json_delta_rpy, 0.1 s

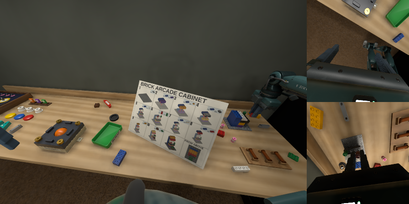R 459 -615 964, 0 0 -100, -96 29 0, 14. L 321 399 1102, 1 -1 -100, 0 -100 1, 110. Base. Camera 116 -12 1356, 80 -11 -59, -14 -99 0

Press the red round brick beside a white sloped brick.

{"right": {"position": {"x": 0.0, "y": 0.6, "z": -5.0}, "grip": 0.06}}
